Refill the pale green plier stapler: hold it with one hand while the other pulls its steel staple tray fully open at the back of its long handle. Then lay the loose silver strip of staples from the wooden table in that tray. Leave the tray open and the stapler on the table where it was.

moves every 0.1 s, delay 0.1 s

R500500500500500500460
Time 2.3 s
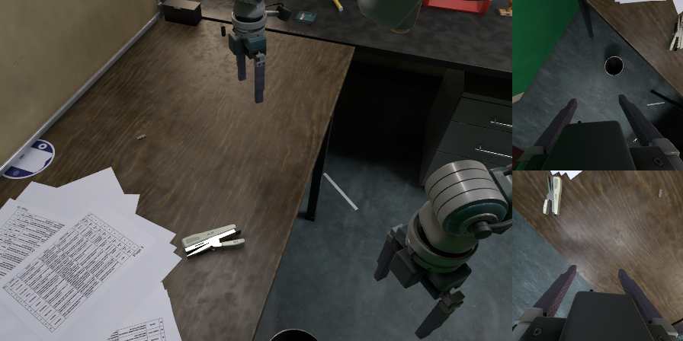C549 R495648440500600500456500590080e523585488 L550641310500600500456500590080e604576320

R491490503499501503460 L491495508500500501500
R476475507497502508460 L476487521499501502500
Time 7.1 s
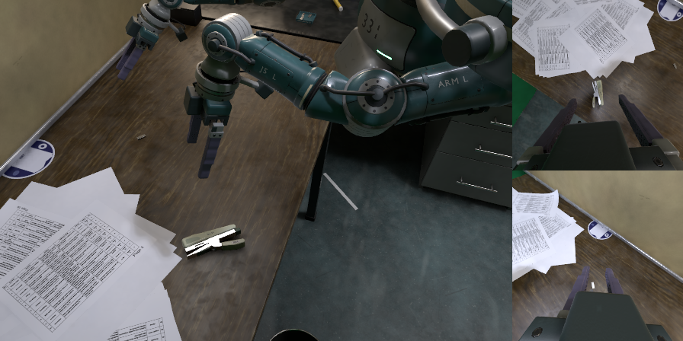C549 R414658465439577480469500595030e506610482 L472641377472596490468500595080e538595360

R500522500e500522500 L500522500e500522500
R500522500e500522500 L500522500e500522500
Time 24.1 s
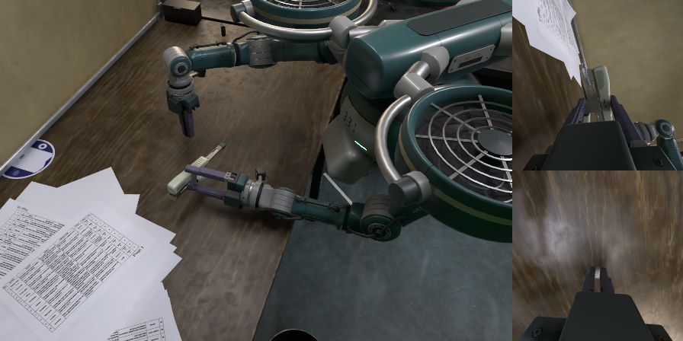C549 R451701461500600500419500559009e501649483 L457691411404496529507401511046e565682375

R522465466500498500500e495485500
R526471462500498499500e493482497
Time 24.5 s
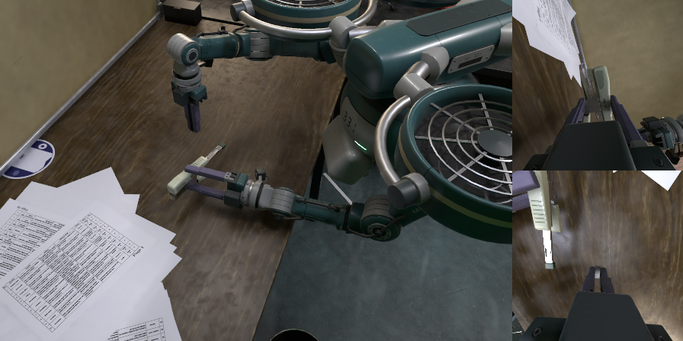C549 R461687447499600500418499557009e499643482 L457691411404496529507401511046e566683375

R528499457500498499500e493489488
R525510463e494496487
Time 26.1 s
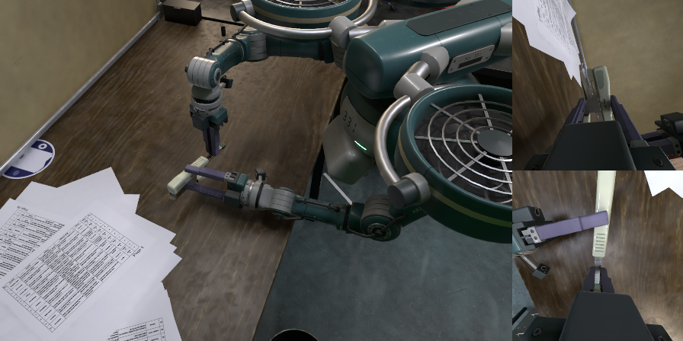C549 R472690430500600501417500556009e497642478 L457691411404496529507401511046e566683375

hold
R500501500
hold
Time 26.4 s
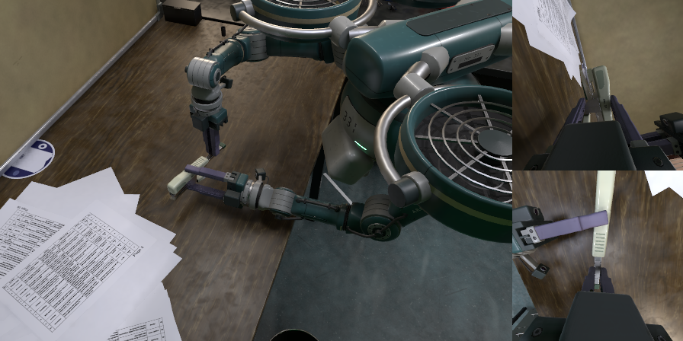C549 R472690430500600501417500556009e497642478 L457691411404496529507401511046e566682375

hold
hold
R500500500500500500509
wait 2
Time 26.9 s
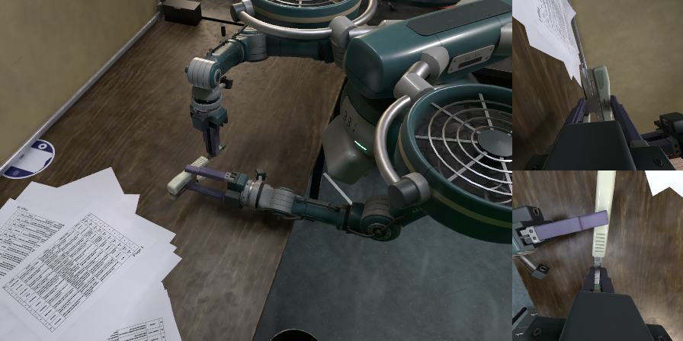C549 R472690430500600501417500556009e497642478 L457691411404496529507401511046e566683375

hold
hold
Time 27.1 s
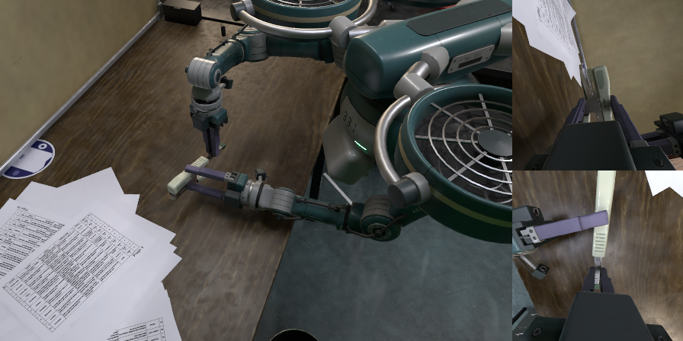C549 R472690430500600501417500556018e497642478 L457691411404496529507401511046e566683375

hold
R500497500500500500506
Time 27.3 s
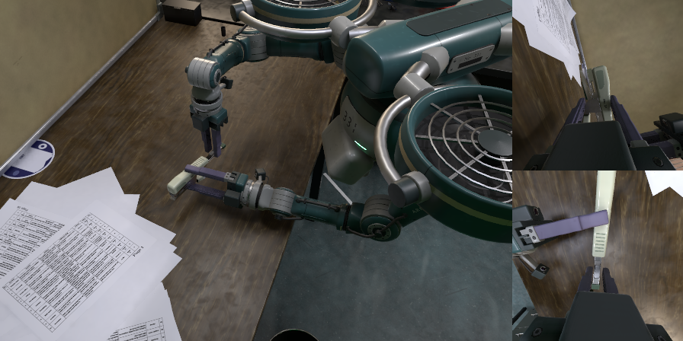C549 R472690430500600501417500556018e497642478 L457691411404496529507401511046e566682375

R500491500
R500485500500500500505
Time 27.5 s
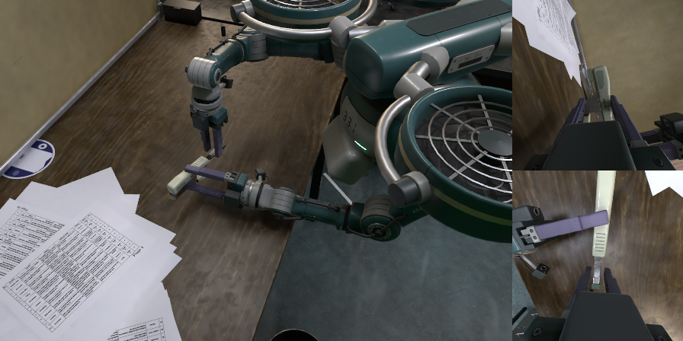C549 R472689430500600501417500556024e497641478 L457691411404496529507401511046e566682375

R499481500e498486500
R499483500e498485500
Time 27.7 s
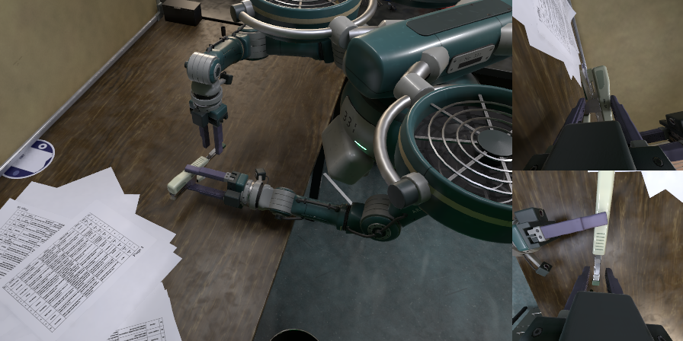C549 R472685430500600501417500556029e497639477 L457691411404496529507401511046e566683375

R499491500
hold
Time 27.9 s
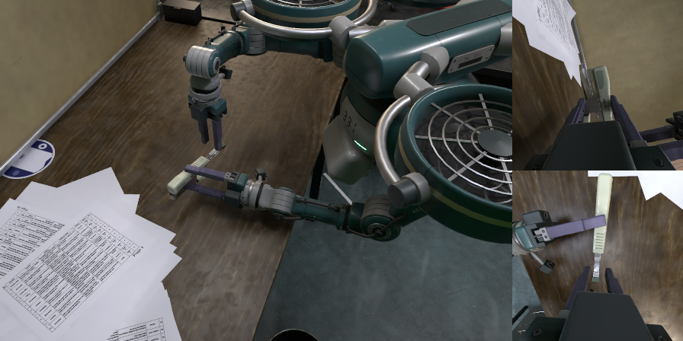C549 R471683430500600501417500556029e496637477 L457691411404496529507401511046e566682375

hold
hold
R501514500500500500495
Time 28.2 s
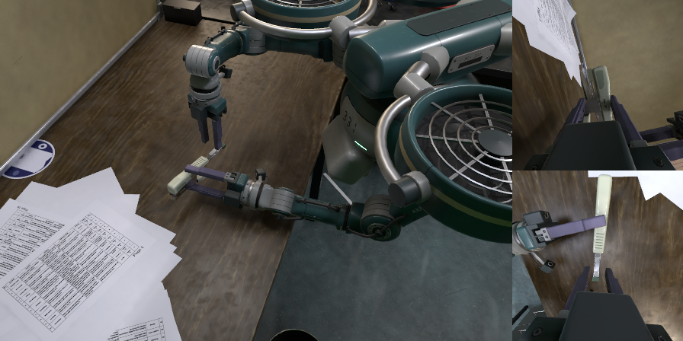C549 R472683430500600501417500556029e496637477 L457691411404496529507401511046e566682375

R501525499500500500481
R501521499
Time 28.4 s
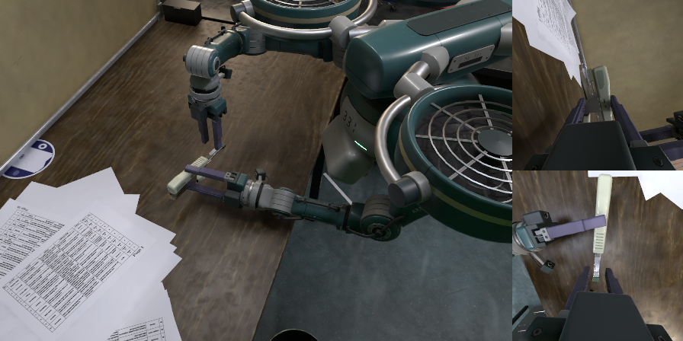C549 R472686430500600501417500556029e497639478 L457691411404496529507401511046e566682375

R500508500
hold
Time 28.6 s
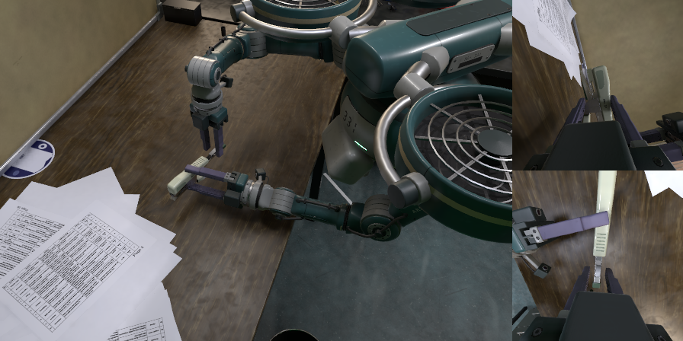C549 R472690430500600501417500556021e497640478 L457691411404496529507401511046e566682375

hold
hold
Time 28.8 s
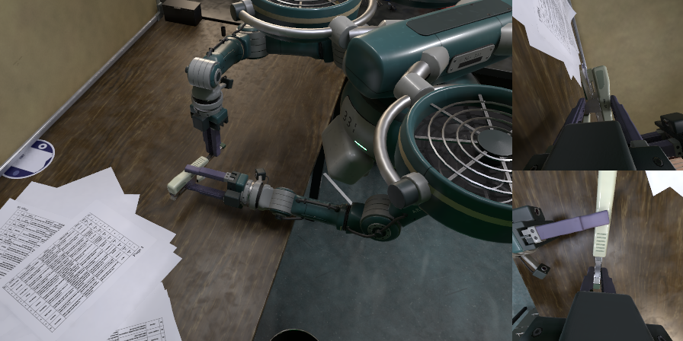C549 R472690430500600501417500556010e497640478 L457691411404496529507401511046e566682375

hold
hold
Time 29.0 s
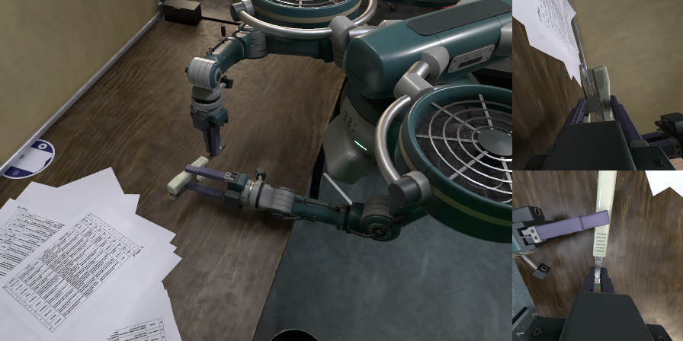C549 R472690430500600501417500556010e497640478 L457691411404496529507401511046e566682375

R500485500500500500519
R499472501500500500538 L500500499499501499500
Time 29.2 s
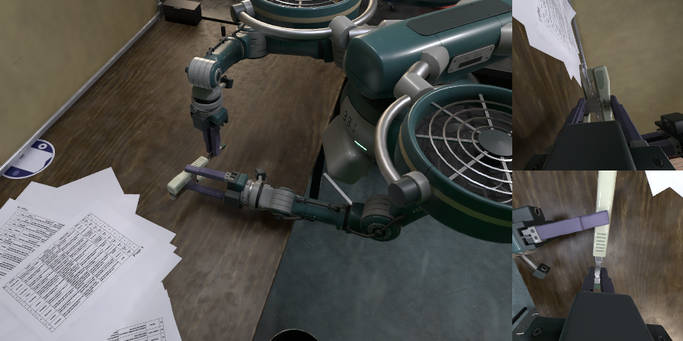C549 R472688430500600501417500556010e497639478 L457691411404496529507401511046e566682375

R496471507e499485502 L502500494494502495500
R492479515e502484509 L505500487489504491500
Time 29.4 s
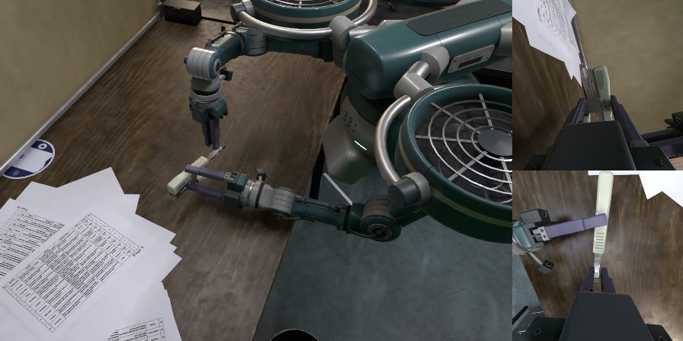C549 R471682431500600500417499556020e496636478 L457691410405500530505401514046e567683375

R490486523e504485514 L508500483486505488500
R488490525 L508501482485505487500
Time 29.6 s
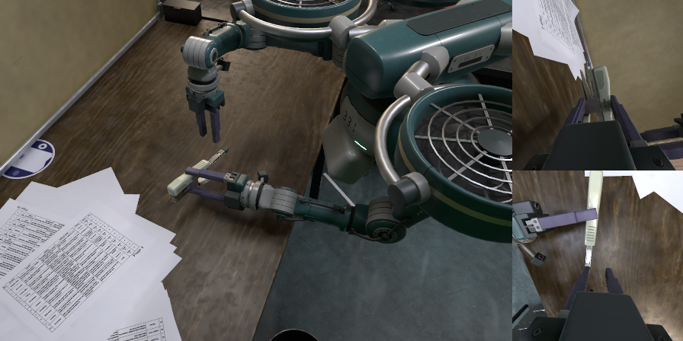C549 R469679435500600500417500556038e497633481 L459691407406511533497403523046e569684374

R487493526 L508502482485505487500
R487493527 L508501482485505488500
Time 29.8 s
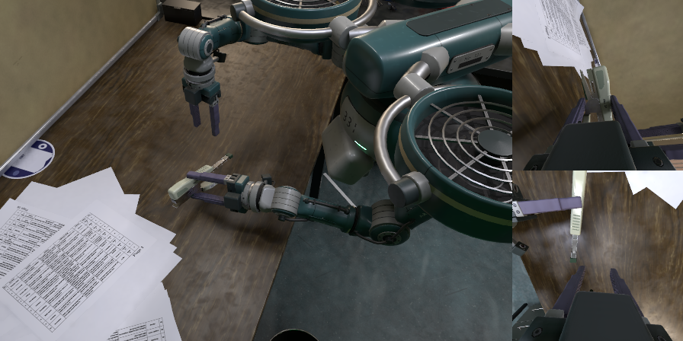C549 R467677441500600500417500556048e498632483 L461692403409523535489407534046e569685373

R488494526 L507501482485505488500
R488495524 L507502482485505488500
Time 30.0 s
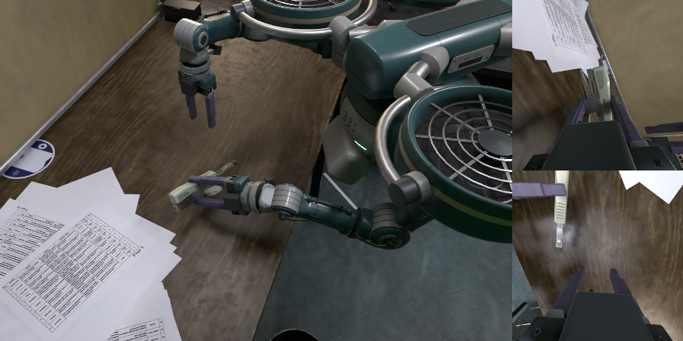C549 R464676446500600500417500556048e500631486 L462692399413535535483412544046e568684370

R492497516 L507503482485505487500
R497499507 L508503483485505487500
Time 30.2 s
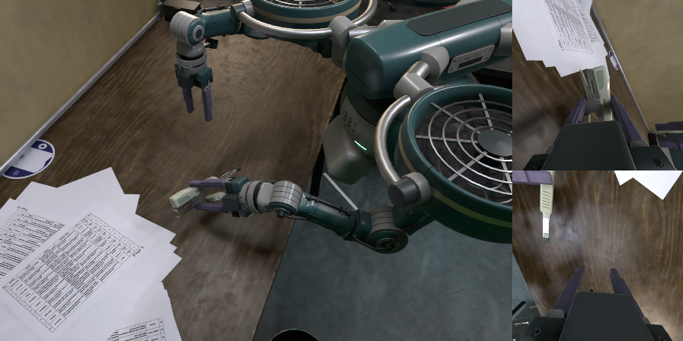C549 R462675450500600500417500556048e500631487 L464693396418546534477419554046e565683367

L508503483485505487500
L507504483485505487500
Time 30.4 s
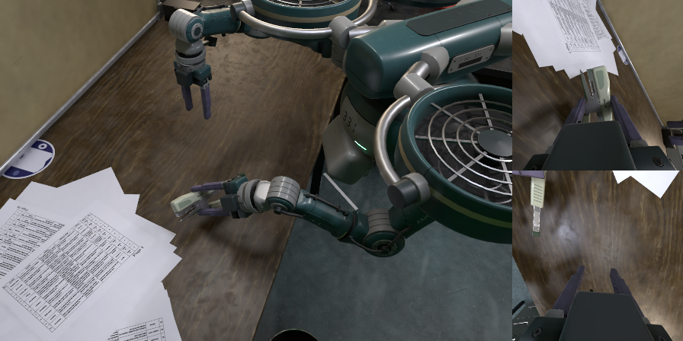C549 R462675450500600500417500556048e500631487 L466693392424557531472428563046e562680364

L507505483486505487500
L507506483485506487500
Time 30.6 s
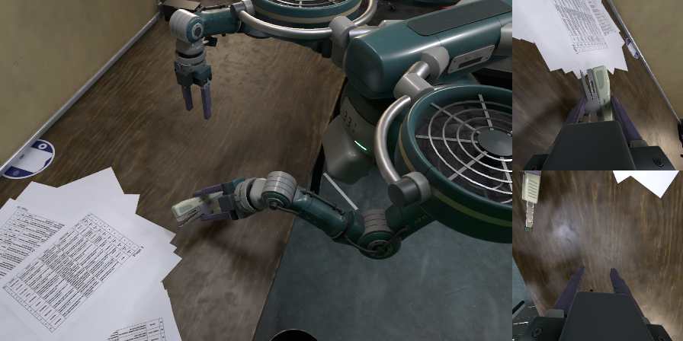C549 R462675450500600500417500556048e500631487 L467694389430567527468437571046e558677361

L508507483485506487500
L507507484485505488500
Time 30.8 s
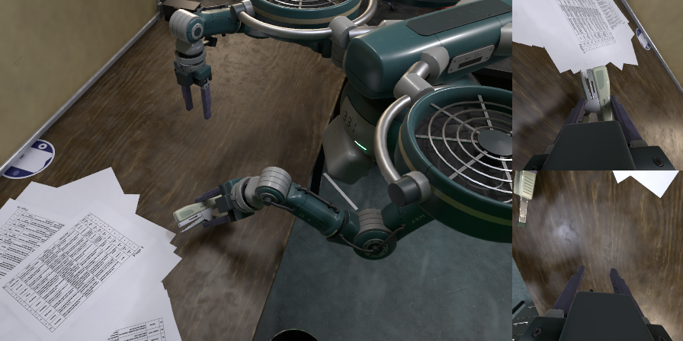C549 R462675450500600501417500556048e500631487 L469696385438575522466449579046e555674360

L507509485485505488500
L506510486485505487500
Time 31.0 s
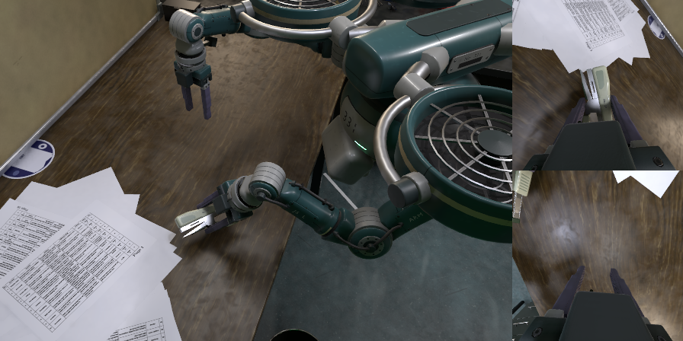C549 R462675450500600501417500556048e500631487 L470698382446582516465460585046e552670359

L505512487485505487500
L505513489485505488500
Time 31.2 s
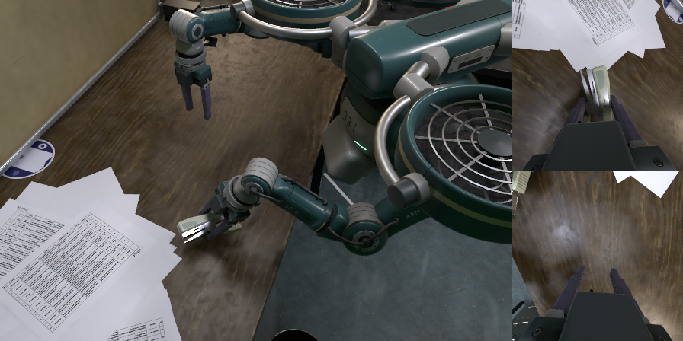C549 R462675450500600501417500556048e500631487 L471700379454588509464473589046e548666359

L505515491485505488500
L504516493486505488500
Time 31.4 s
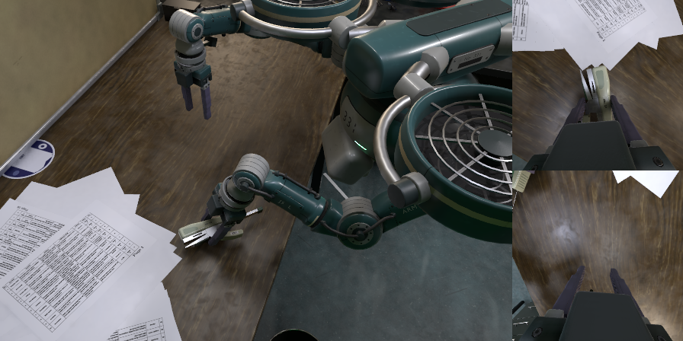C549 R462675450500600501417500556048e500631487 L472703377462593501466486593046e546663361

L502516495489504490500
L501515497493503494515
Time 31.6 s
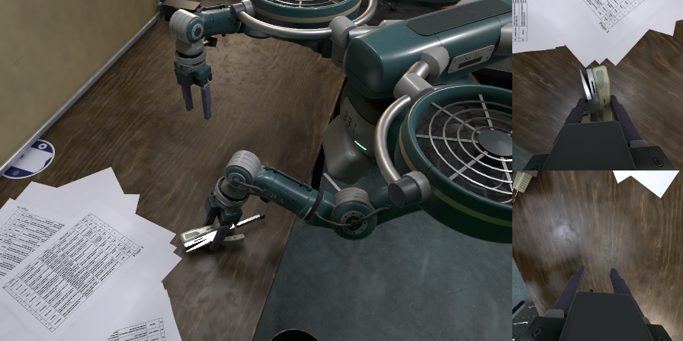C549 R462675450500600501417500556048e500631487 L473707376470595494468496595046e543659364

L501510498
L500504499499500499500
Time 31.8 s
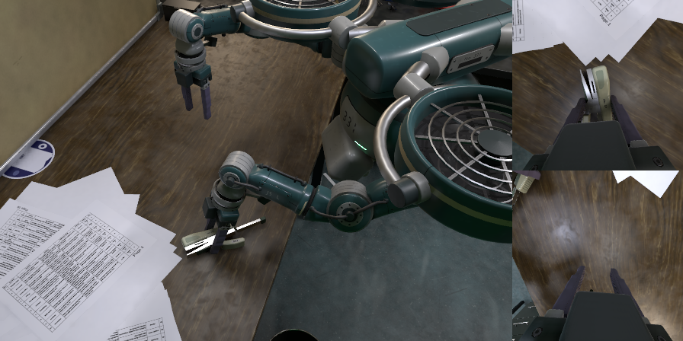C549 R462675450500600501417500556048e500631487 L473709376472596491469499595046e543658365

hold
hold
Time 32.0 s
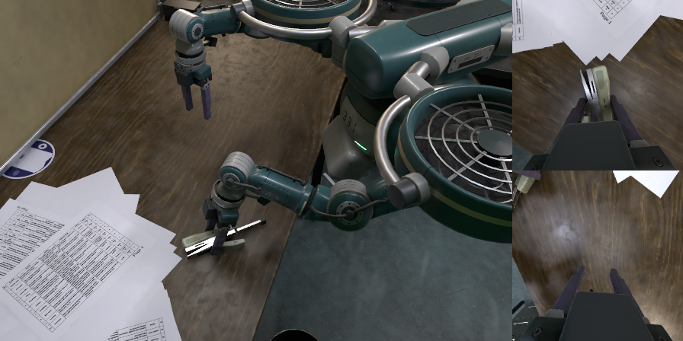C549 R462675450500600501417500556048e500631487 L473709375472596491469500595052e542658366

R500500500
L501498500500500501511
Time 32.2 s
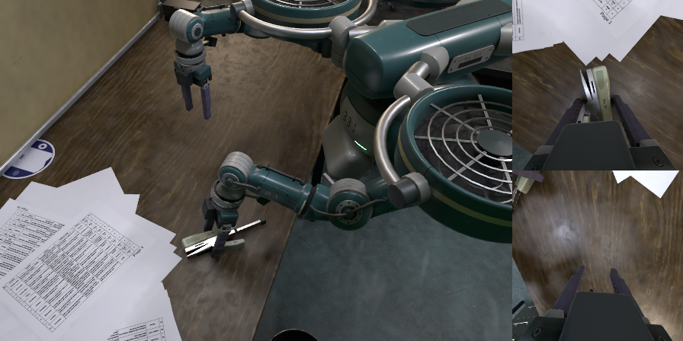C549 R462675450500600501417500556048e500631487 L473709375472596491469500595061e543658365

L500488501
L501476500500500500500
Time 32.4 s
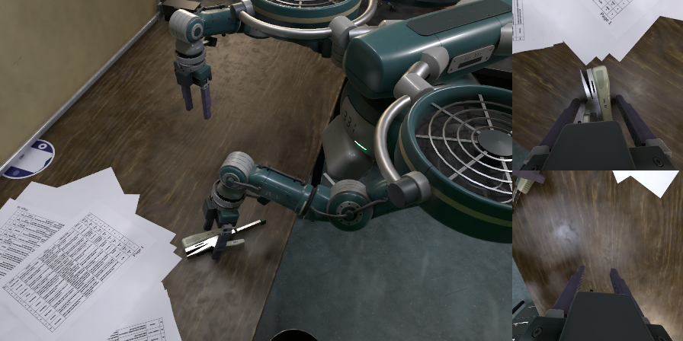C549 R462675450500600501417500556048e500631487 L473708376472595491469500595072e543658365

L503467500
L508465498
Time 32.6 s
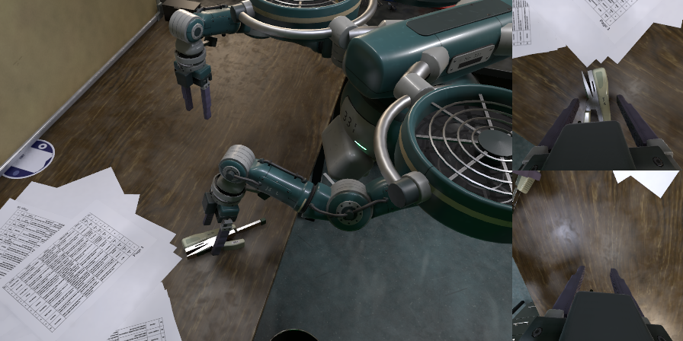C549 R462675450500600501417500556048e500631487 L473701376472595491469500595072e542656364

L511464498e497490486
L511467498e496486483
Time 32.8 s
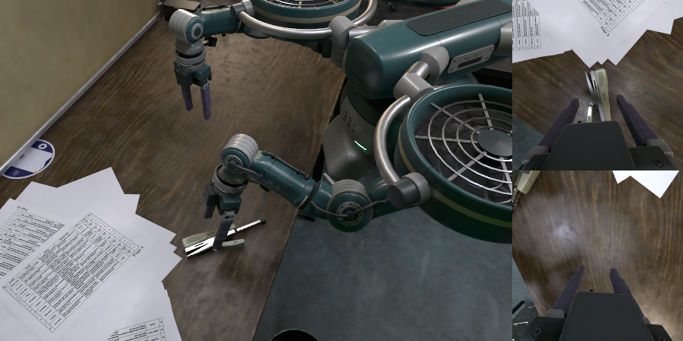C549 R462675450500600501417500556048e500631487 L476694375471595491469499595072e542655362

L507478498e497488488
L503491499
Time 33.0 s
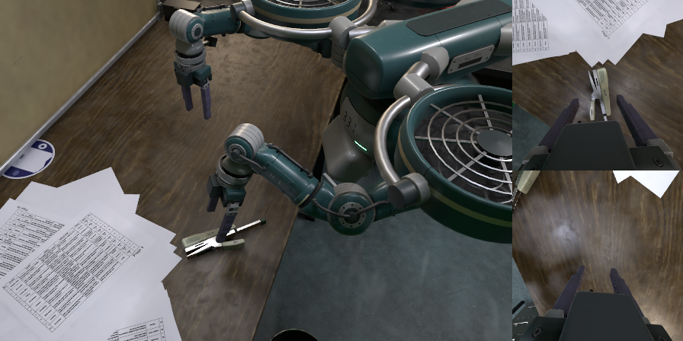C549 R462675450500600500417500556048e500631487 L477688375471595491469500595072e541652359

hold
hold
